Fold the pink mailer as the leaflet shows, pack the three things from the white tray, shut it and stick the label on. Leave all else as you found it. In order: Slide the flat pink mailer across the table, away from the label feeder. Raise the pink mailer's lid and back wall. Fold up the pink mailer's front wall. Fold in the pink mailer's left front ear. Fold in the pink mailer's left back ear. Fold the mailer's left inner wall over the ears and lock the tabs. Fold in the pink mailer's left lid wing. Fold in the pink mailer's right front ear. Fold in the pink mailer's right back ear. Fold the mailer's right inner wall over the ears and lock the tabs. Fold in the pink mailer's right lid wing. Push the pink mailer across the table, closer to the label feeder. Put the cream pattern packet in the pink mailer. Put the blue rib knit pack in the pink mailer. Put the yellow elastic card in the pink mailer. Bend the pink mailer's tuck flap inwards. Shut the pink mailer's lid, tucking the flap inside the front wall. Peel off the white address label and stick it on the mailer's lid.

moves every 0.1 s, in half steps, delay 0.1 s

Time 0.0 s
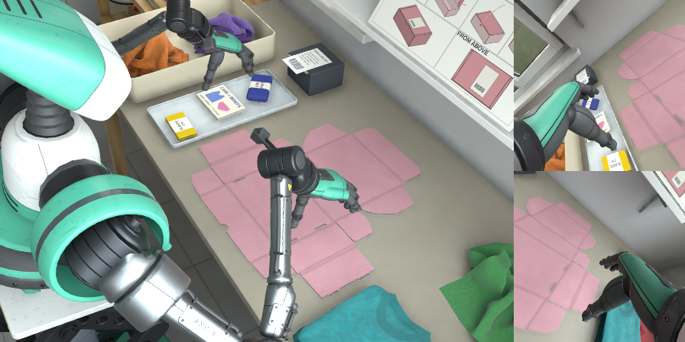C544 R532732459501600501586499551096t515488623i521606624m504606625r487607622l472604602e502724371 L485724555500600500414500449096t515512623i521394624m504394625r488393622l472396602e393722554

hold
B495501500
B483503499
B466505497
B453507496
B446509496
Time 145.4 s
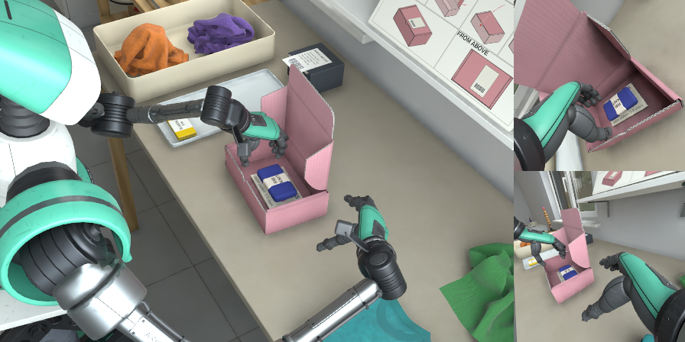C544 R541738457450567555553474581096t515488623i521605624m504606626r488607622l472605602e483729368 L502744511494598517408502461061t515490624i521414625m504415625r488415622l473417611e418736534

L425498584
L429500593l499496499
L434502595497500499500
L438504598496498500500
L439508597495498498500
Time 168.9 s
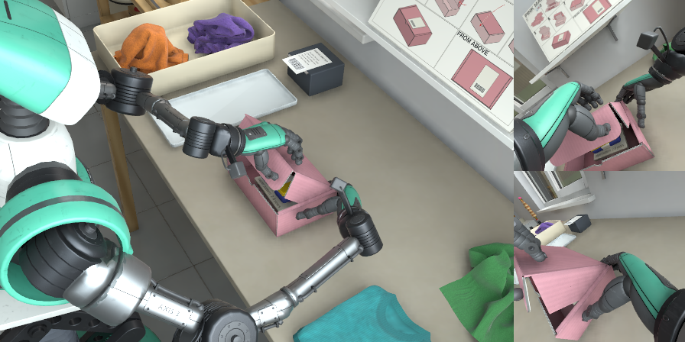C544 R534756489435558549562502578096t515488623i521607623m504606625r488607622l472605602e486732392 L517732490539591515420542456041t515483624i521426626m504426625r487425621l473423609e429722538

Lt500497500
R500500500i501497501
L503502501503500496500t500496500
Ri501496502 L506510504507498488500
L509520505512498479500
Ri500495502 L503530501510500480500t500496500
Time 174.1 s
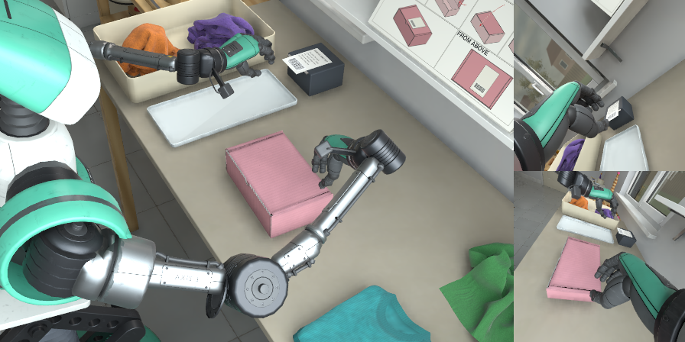C544 R534732485474596506480488597025t515527624i521567625m504567625r488568622l472570609e498712401 L505728576546574549435566462026t515474624i521433625m504433625r487432621l472430609e384708563

R479490512498472477500 L503530576515498484500
R477490513499472474500 L503534572514496487500
R477492513499472474500 L503536567514498487500
R478494510500474476500 L502536561512498488500e507518492
R486498507499484485500 L501526539
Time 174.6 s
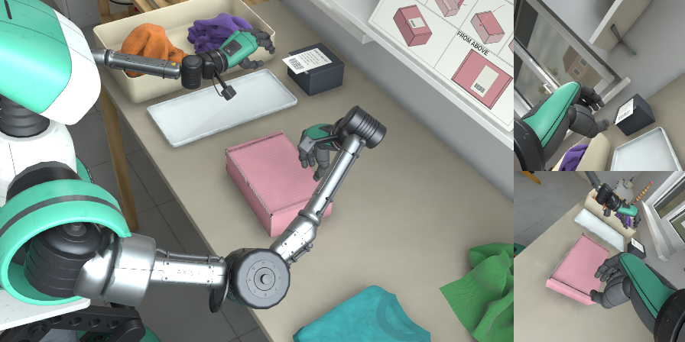C544 R529730488495600501455497589025t515527624i521568625m504567625r488568622l472570609e499710403 L506735595553561558444577470026t515474624i521433625m504433625r487432621l472430609e381711562

R493498503500494496500
hold
hold
R500500500500500500500
R500500500
L511514506
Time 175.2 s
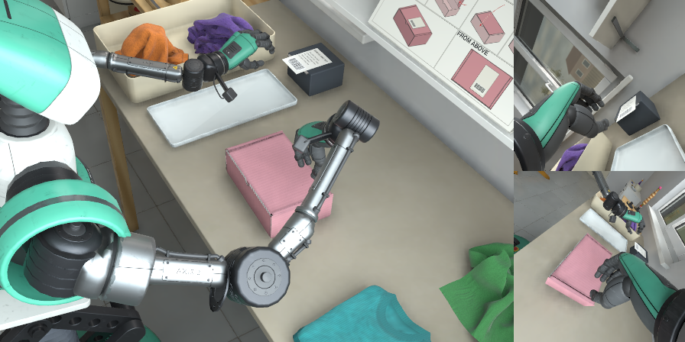C544 R528730489500600501451499587025t515527624i521568625m504567625r488568622l472570609e499710404 L506738599554559560445579471026t515474624i521433625m504433625r487432621l472430609e382712562

L534542515
L551562525
L557566528
L555552527
L549530524
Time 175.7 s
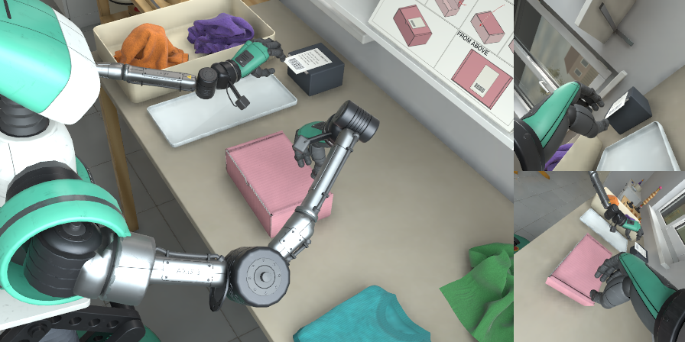C544 R528730489500600501451499587025t515527624i521568625m504567625r488568622l472570609e499710403 L515748603554560560445578471026t515474624i521433625m504433625r487432621l472430609e392720557

L541512521
L535504519
L526502514t500495500i500504500m500505500r500505500l500505500e532496494
L512498507
L501496502i500505500m500505500l500505500
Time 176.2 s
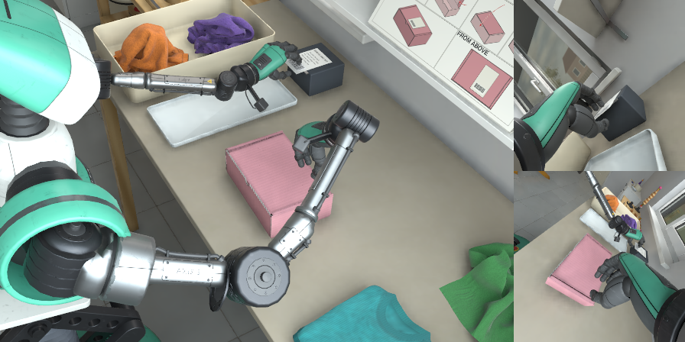C544 R528730489500600501451499587025t515527624i521568625m504567625r488568622l472570609e499710403 L525753608554560560445578471024t515473624i521433625m504433625r487433621l472431609e405723553

Lt500496500i500505500m500505500r500505500l500505500
Li500505500m500505500r500505500l500505500
L500498500t500497500i500505500m500505500r500505500l500505500
L500498500t500496500i500505500m500505500r500505500l500505500
Li500505500m500505500r500505500l500505500
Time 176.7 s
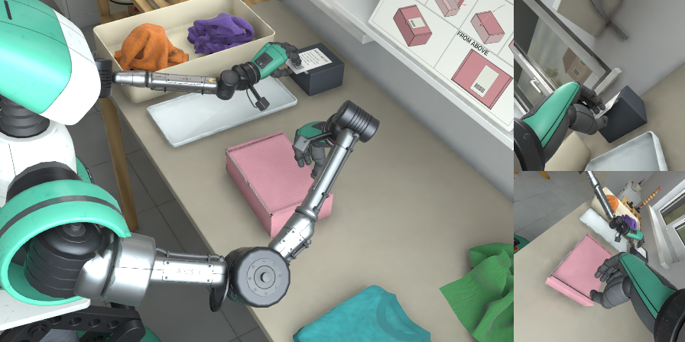C544 R528730489500600501451499587025t515527624i521568625m504567625r488568622l472570609e499710404 L525752609554560560445578471010t515467624i521441625m504442625r487441621l472440609e405722553

Lt500496500i500505500m500505500r500505500l500505500
Lt500496500i500501500m500505500r500505500l500505500
Lt500495500m500501500
L501492502t500497499i500504499m500502499r500504500l500504500
L504476505t500493498i499506498m500503498r500504500l500504500
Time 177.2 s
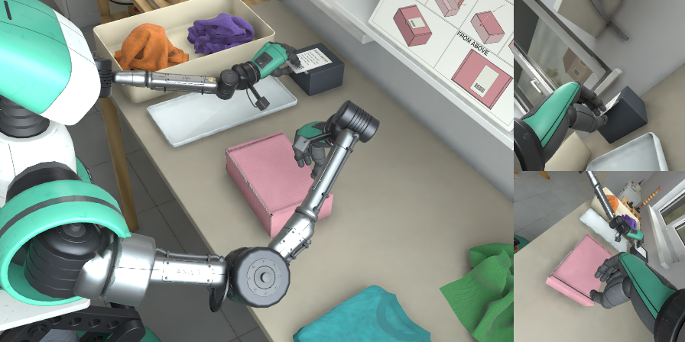C544 R528730489500600501451499587025t515527624i521568625m504567625r488568622l472570609e499710403 L525752608554559560445579471004t515465625i521444626m504446626r487448622l472447609e405722553

L509460505t500492497i499508498m500504498
L509452505t500491497i499506498r500503500
L505444502t500494498i500504499r501502499
L497434499t501494498r501502499
L480424490
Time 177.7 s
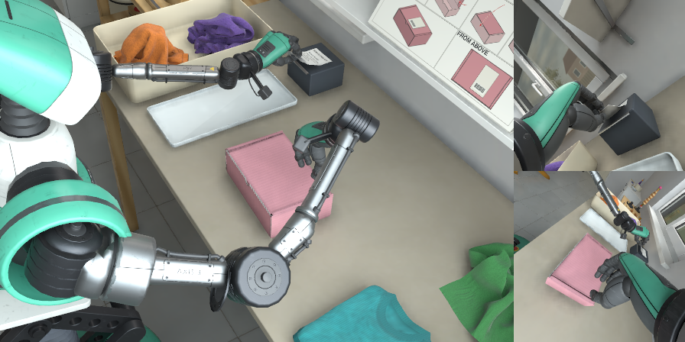C544 R528730489500600501451499587025t515527624i521568625m504567625r488568622l472570609e499710404 L526743609554560560445578471000t515460624i521448625m504449625r487453622l472451609e405719555

L455422475e441460534
L435430464e423456534
L423444459t500493498i499504498m501503499e416458528
L417458455t500492497i499505498e413458521
L411468451t501491497e410452516
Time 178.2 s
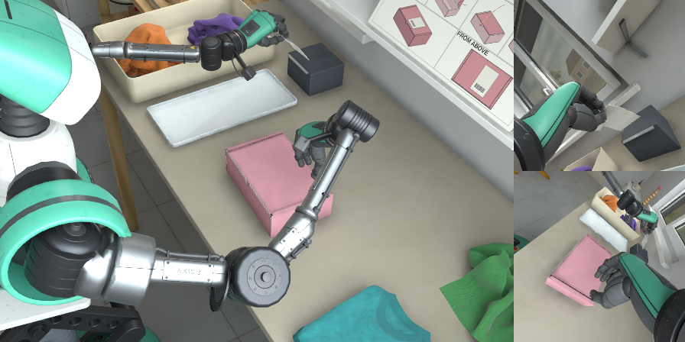C544 R528730489500600501451499587025t515527624i521568625m504567625r488568622l472570609e499710404 L515724603554559560446579471000t516460624i521448625m504449625r488454621l472451609e390710563

L404474450i500506498e409442509
L400482447e411434504
L420490456m500503498
L460498477
L491500495
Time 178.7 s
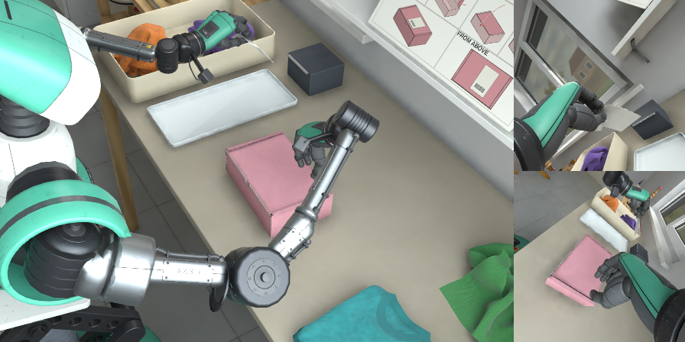C544 R528730489500600501451499587025t515527624i521568625m504567625r488568622l472570609e499710404 L491718590554559560446579471000t516460624i521448625m504449625r488454621l472451609e368696565

L501502502500500500500t500493498i499505498m500503499
Lt500495498i500504498m500502499
hold
L505498478i500504499
R504500498 L518498439500502500500
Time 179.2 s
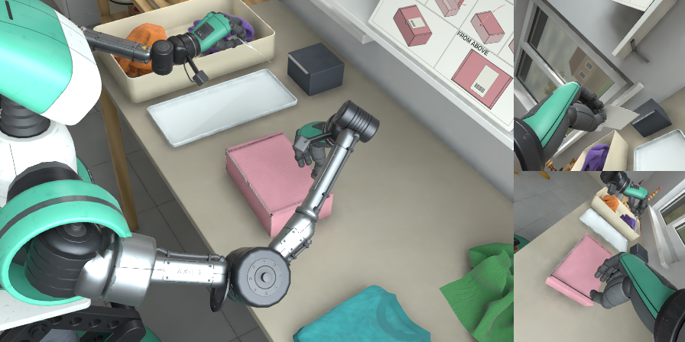C544 R528730489500600501451499587025t515527624i521568625m504567625r488568622l472570609e499710404 L490719590554559560446579471000t516460624i521448625m504449625r488454621l472451609e367694565

R507504497 L527500406500504500500
R507504497500502500500 L530500395500504500500
R507504497 L530500395500504500500
R505502497 L529500396500504500500e557552491
R505502497 L529500396500504500500e562550486
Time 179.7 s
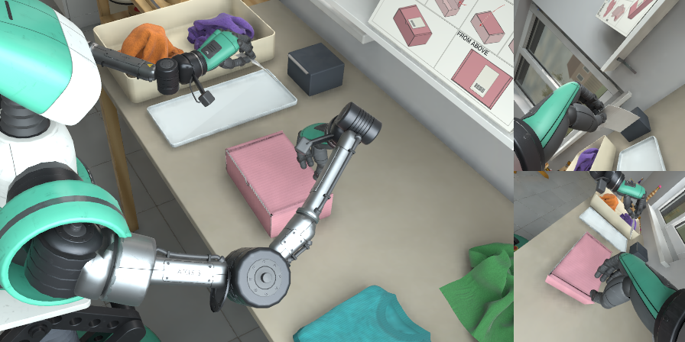C544 R529731488500600501452499588025t515527624i521568625m504567625r488568622l472570609e499710403 L497719568556559558445579473000t516461623i521449625m504449625r488454621l472451609e376705564

R505502497500502500500 L529500396500504500500
R507504497 L529502396500504500500
R507504497 L529502398500504500500
R507504497 L529504398500504500500e575548463
R505502497500502500500 L529504398500504500500e577542457
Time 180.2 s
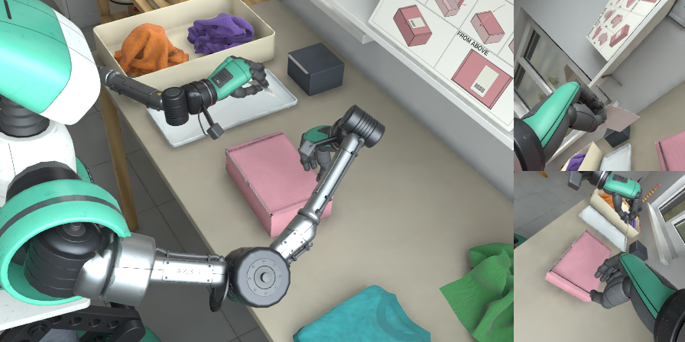C544 R531732487500600501453499588025t515527624i521568625m504567625r488568622l472570609e499710403 L505719541557559557444579475000t516461623i521449625m504449625r488454621l472451609e394719558

R505504497 L528504399500504500500e573538453
R507502497 L526504404500504500500e568534448
R507504497 L524504414500504500500e561526451
R505502497500502500500 L522506424e551520454
R505502497 L519506436499504498500e540516459
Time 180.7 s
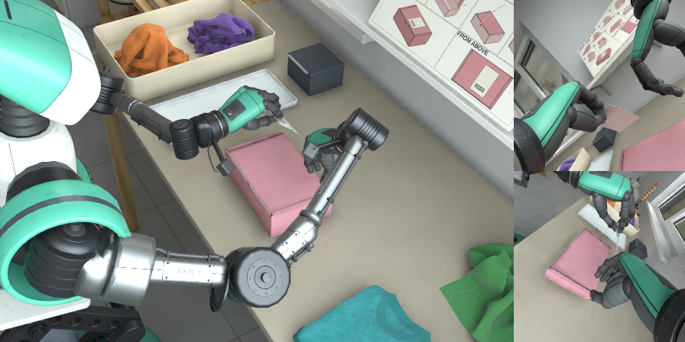C544 R533733487500600501453499588025t515527624i521568625m504567625r488568622l472570609e499710403 L512721516559559555443579477000t516461623i521449625m504449625r488454621l472451609e412728546

R505502497 L514506449e529512469
R505504497 L509508463500502500500
R505502497502502499500 L506508475
R505504497 L503514488
R507504497500502500500 L500522496
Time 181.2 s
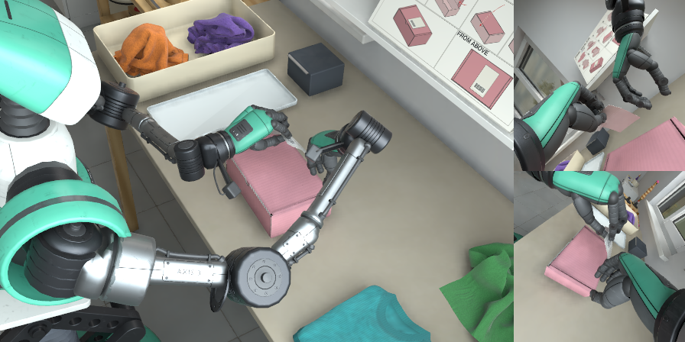C544 R535734486500600501455499589025t515527624i521568625m504567625r488568622l472570609e499710403 L516723503560559554443579478000t516461623i521449625m504449625r488454621l472451609e420731538

R505502497 L499520498
L500512500
hold
hold
hold
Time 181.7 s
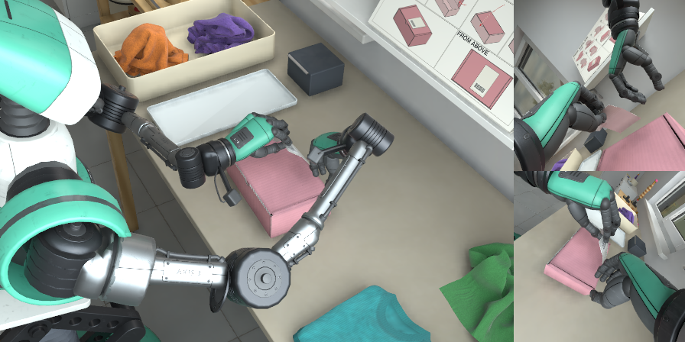C544 R536735486500600501455499589025t515527624i521568625m504567625r488568622l472570609e499710403 L516727503560559554443579478000t516461623i521449625m504449625r488454621l472451609e419733537

R494500507497500499500 L496512502
R487500515494500496500 L494526501
R482500522494500496500 L490536498
R480500527495500498500 L487534495
R479504530 L481532491
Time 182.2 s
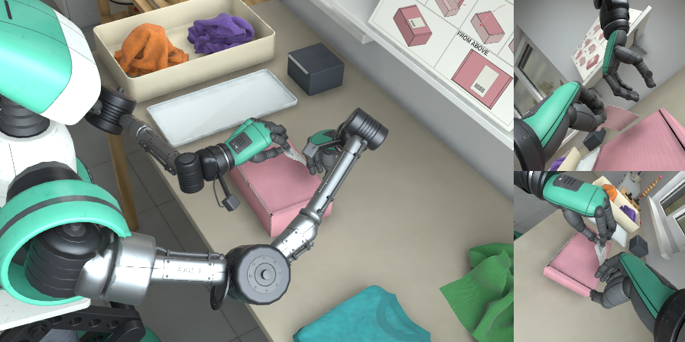C544 R534735488501600498455502589025t515527624i521568625m504567625r488568622l472570609e499709405 L515731503560559554443579478000t516461623i521449625m504449625r488454621l472451609e417734537

R479506534499500498500 L475534490e486506502
R475510541 L473536489
R472514549 L476534491
R469522552 L479536492
R470526549 L479538492
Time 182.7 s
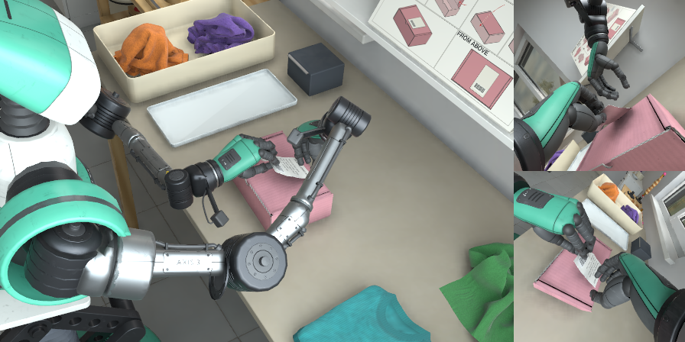C544 R528737498502600497455504589025t515527624i521568625m504567625r488568622l472570609e498710411 L509740500561559554443579478000t516461623i521449625m504449625r488454621l472451609e413736537

R473534541 L481538493
R475540532 L486536493
R483540519 L491524495
R491536509
R497530504 L500502500
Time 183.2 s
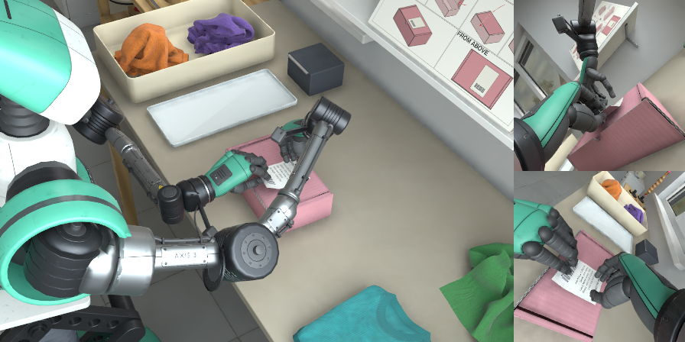C544 R521746508502600496455504589025t515527624i521568625m504567625r488568622l472570609e495713417 L505749499561559554443579478000t516461624i521449625m504449625r488453621l472451609e409739535

R500522500 L500500500
R500512500m500501500
Lt501494499m500501500
Ri500501501m500502501
hold
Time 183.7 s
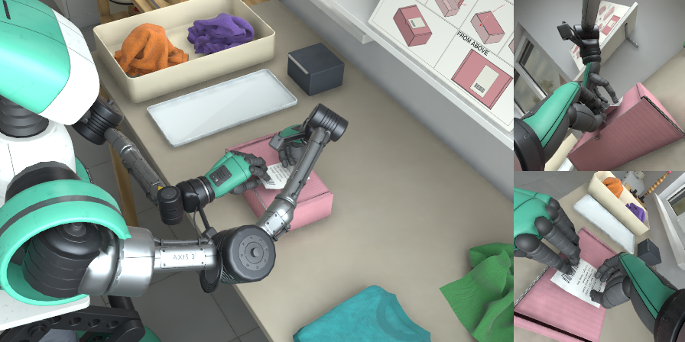C544 R521749508502600497455503589024t515527624i521566625m504566624r488568622l472570609e494714418 L505749499561559554443579478000t516461624i521448626m504449625r488453621l472451609e409739535

Ri500502501m500503502
hold
Ri500503501 L503500501
Rm500503502 L504500503
Rm500504502
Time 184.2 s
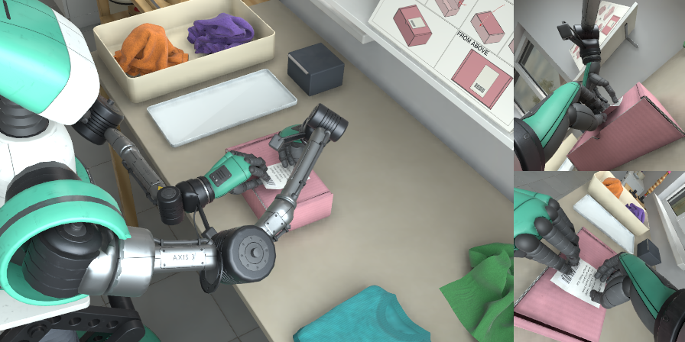C544 R521749508502600498455503589024t515527624i521566625m504566625r488568622l472570609e494714418 L505749498560559554443579478000t516461624i521448626m504449625r488453621l472451609e409739535

Ri500503501
Ri500504501
hold
Lt500497499i500502499m500501500
Rm500504502 L501500502t499500500i500500501m500501500r500501500
Ri500504501 Lt500501500i500499500m500499500r500499500l500499500
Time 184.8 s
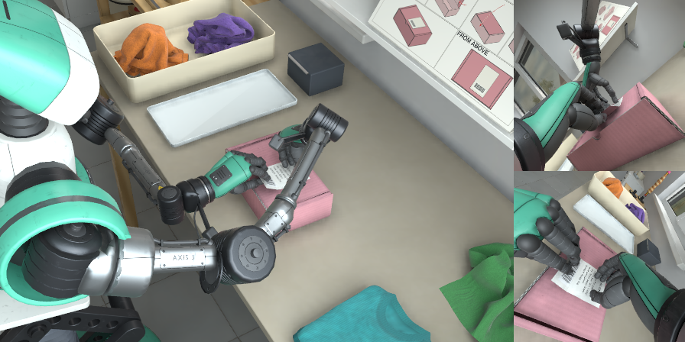C544 R521749508502600498455503589024t515527624i521566625m504567625r488568622l472570609e494714417 L505749499560559554443579478000t516461624i521448626m504449625r488453621l472451609e409739535

Ri500505501m499505502 Lt500502500i500498500m500498500r500498500l500498500
Lt500502500i500497500m500497500r500497500l500497500
Lt500503500i500496500m500496500r500496500l500496500
Lt499508500i500492500m500491500r500493500l500490500
Rm500505502 Lt499508500r500488500l500489500
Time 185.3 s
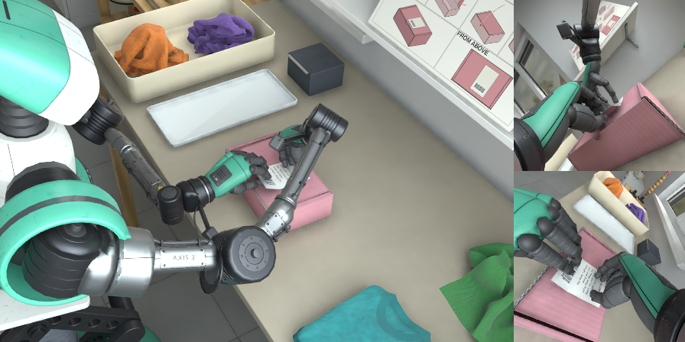C544 R521749508502600498455503589025t515527624i521567625m504567625r488568622l472570609e494714417 L505749499560559554443579478003t516464624i521445626m504446625r488449621l472447609e409739535

Lt498508500
Lt498506500l500495500
Ri501505500 L500498500
L500498500t497505500
L495498498t497507500i500498500m500498500r500498500l500498500
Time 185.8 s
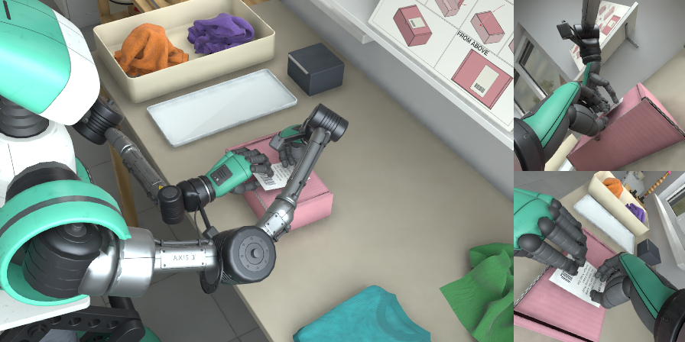C544 R521749508502600498455503589025t515527624i521567625m504567625r488568622l472570609e494714417 L505749499561558554443579478015t516470624i521439626m504439625r488438621l472436609e409739535

L487496495
Ri500503501m500506502 L479496492e497498504
Ri500502501 L473494490
L464490488t500502501
Ri500501501 L451486485
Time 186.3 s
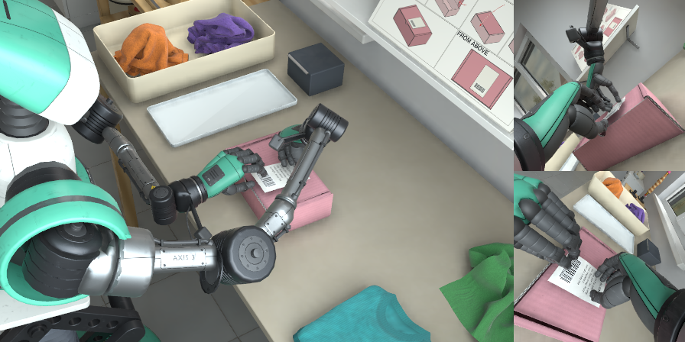C544 R521749508502600498455503589026t515527624i522569625m504567625r488568622l472570609e494714417 L501748497561558554443579478022t514474624i521437626m504437625r488436621l472435609e408739536

L446478503t501498501
L446474532t501494500
Ri499500500m499505502 L453472564t501494500e449464561
L463478586t501496500e439446573
Ri499500500 L476486600e432436572
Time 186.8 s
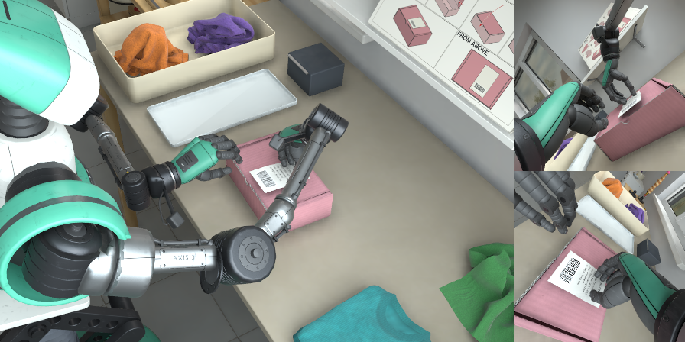C544 R520749508502600498455503589026t515527624i521569626m504568625r488568622l472570609e494714417 L487741504561559554443579478019t515471624i521437626m504437625r488436621l472435609e399736543

Rm500504502 L489492609e430430564
Ri500499500 L497496588e447442547
L502498546
hold
L502500499
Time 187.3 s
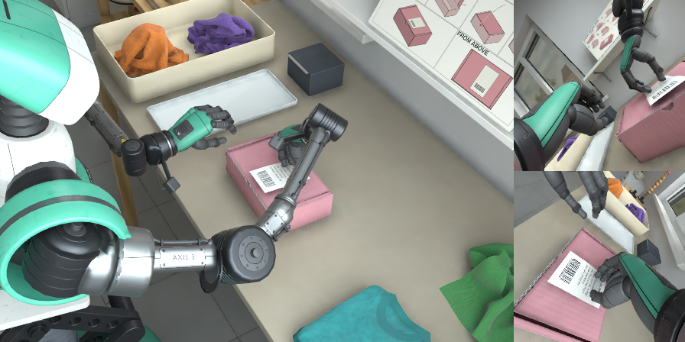C544 R520749509502600498455503589026t515527624i521568626m504567625r488568622l472570609e494715417 L484740523561559554443579478018t515470625i521437626m504437625r488436621l472435609e385722557

hold
R502510504
R501506513i500499500
R492506511
R471506498e501508484
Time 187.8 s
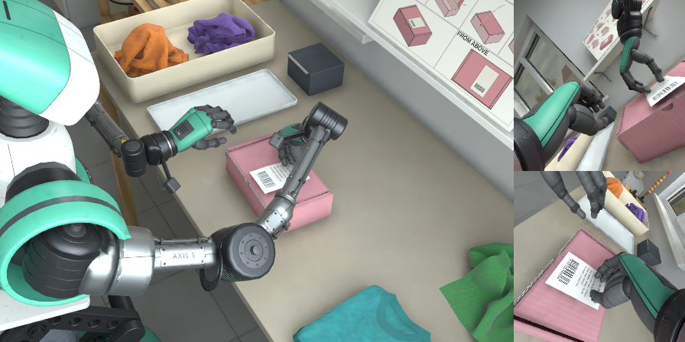C544 R520749509502600497455503589025t515527624i521567625m504566625r488568622l472570609e493714419 L484740523560559554443579478018t515470625i521437626m504437625r488436621l472435609e385722557

R449506480m500506502
R432508468
R429508462m501504502
R437508465
R458508467m501502501
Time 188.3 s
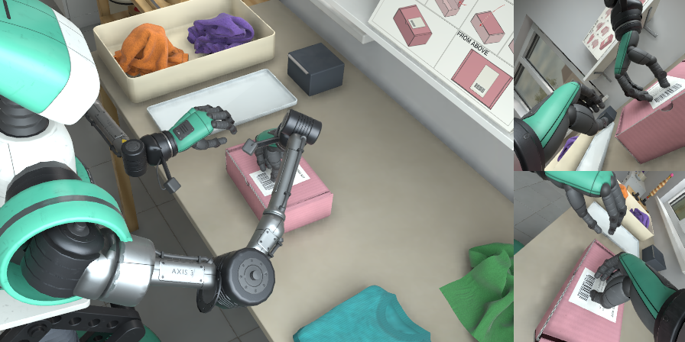C544 R507749504503600498456503590026t515527624i521567626m504570626r488568622l472570609e493720409 L484740523560559554443579478018t515470625i521437626m504437625r488436621l472435609e385722557

R480508467
R499508470m500501501
R510506473m500499501
R519508484
R530508499m500497500
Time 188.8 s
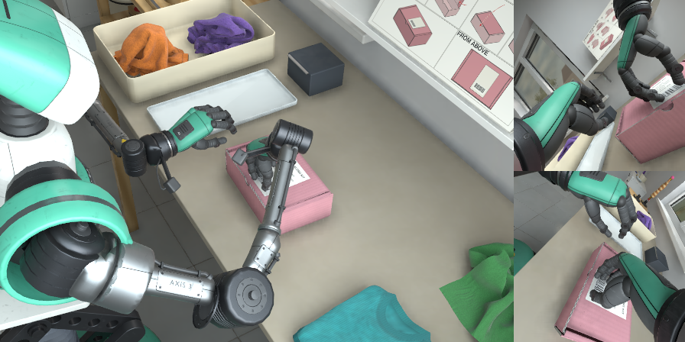C544 R504749498503600498456503590027t515527624i521567626m504572627r488568622l472570609e493723402 L484740523560559554443579478018t515470625i521437626m504437625r488436621l472435609e385722557

R544506513m500497500
R555506523m499498500
R568504532
R579502540
R567504535i500501500m500502501
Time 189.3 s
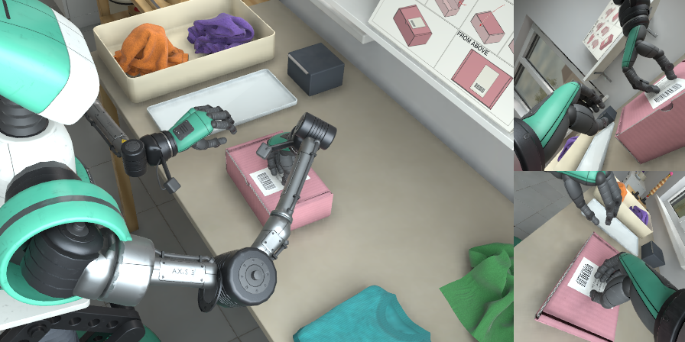C544 R516749503502600497455503589024t515527624i521566625m504565625r488568622l472570609e494719409 L484740523560559554443579478018t515470625i521437626m504437625r488436621l472435609e385722557

R535504519m500503501
Rm500504501
Ri500502500
Rm500505501
R504486500
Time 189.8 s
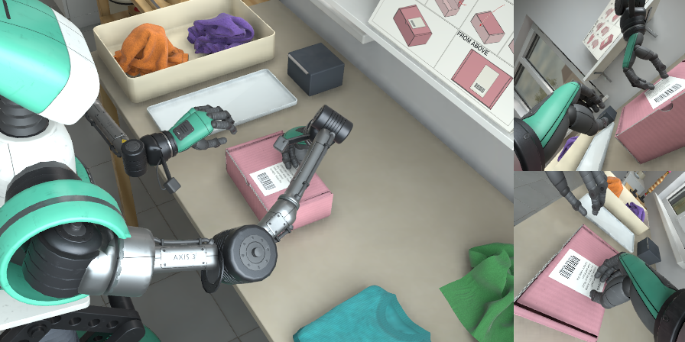C544 R523749507502600497455503589025t515527624i521567625m504566625r488568622l472570609e494713417 L484740523560559554443579478018t515470625i521437626m504437625r488436621l472435609e385722557

R504452500m500504502
R502428490m500501501
R501428473i500499500m500498499
R503440450
R506450429498500501500m500498499e519494442
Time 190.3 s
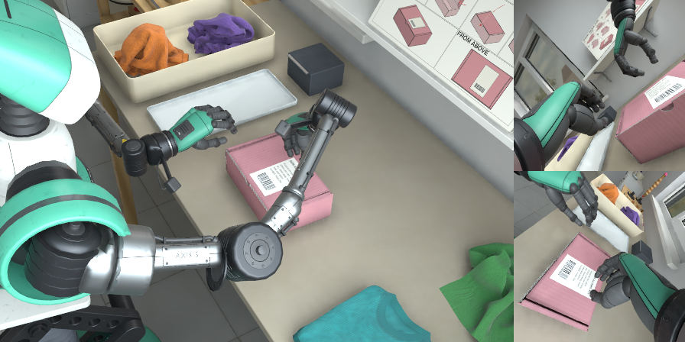C544 R523736503502600497456504589026t515527624i521568625m504569626r488568622l472570609e496710415 L484740523560559554443579478018t515470625i521437626m504437625r488436621l472435609e385722557

R509460412
R510470403
R508480399
R507488397
R506494420
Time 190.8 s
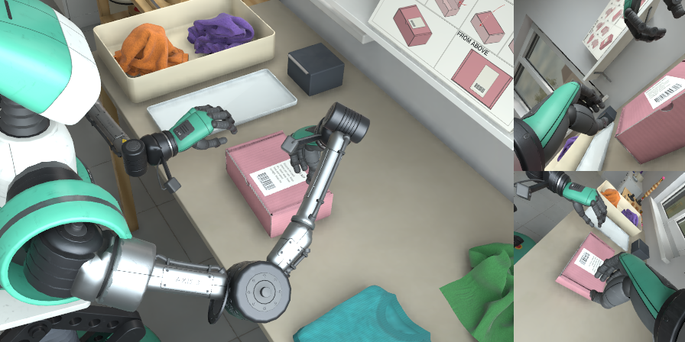C544 R526728480503600497456504590025t515527624i521567625m504567625r488568622l472570609e499711397 L484740523560559554443579478018t515470625i521437626m504437625r488436621l472435609e385722557

R505498458
hold
hold
R498500501
R499498494t500494500i500506500m500506500r500506500l500506500 L500496513t500505500i500495500m500494500r500495500l501494500
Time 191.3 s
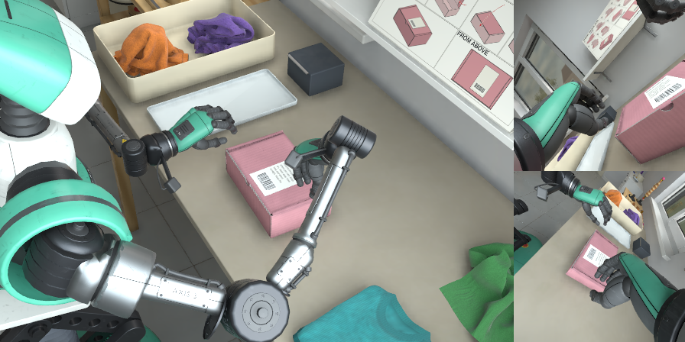C544 R526727472502600496456504589025t515527624i521567625m504567625r488568622l472570609e499712389 L484740523560559554443579478018t515470625i521437626m504437625r488436621l472435609e385722557

R500494482t500488500i500512500m500512500r500511500l500510500 L498492538t500511500i500489500m500489500r500490500l500489500
R502492477t500486500i500514500m500514500r500511500l500513500 L497488559t500515500i500485500m500486500r500486500l500487500
R502490475r500509500 L496486566m500489500r500489500l500489500
R502490475 L496486566m500493500r500493500
R501490473m500501500l500502500 L497486565
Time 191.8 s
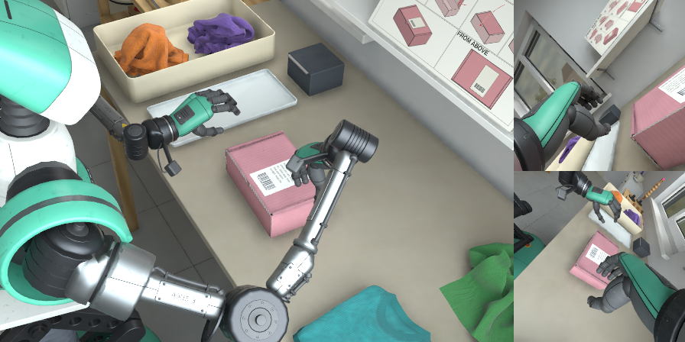C544 R527726467502600496456504589053t515513624i521581625m504582625r488581622l472583609e499712386 L484737535560559554443579478047t515484625i521422626m504422625r488422622l472420609e379714561

R502490472 L497488565
R501490473 L497488565r500499500
R502490475 L497486568
R502490475 L496486566
R501492479 L498488552
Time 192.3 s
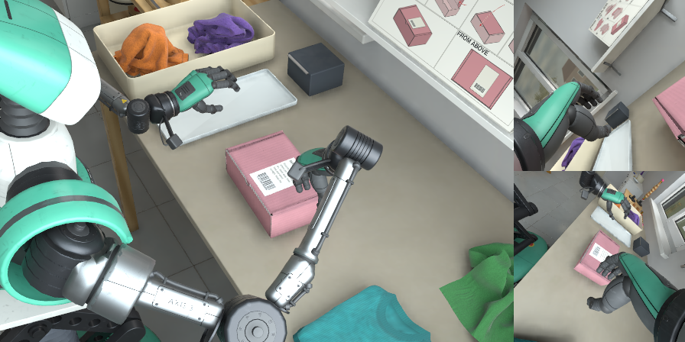C544 R527724461502600496456504589055t515512624i521582625m504582625r488582622l472584609e498711381 L483735551560559554443579478050t515486625i521421626m504420625r488420621l472419609e370702564

L498494525
hold
R500500500
hold
hold
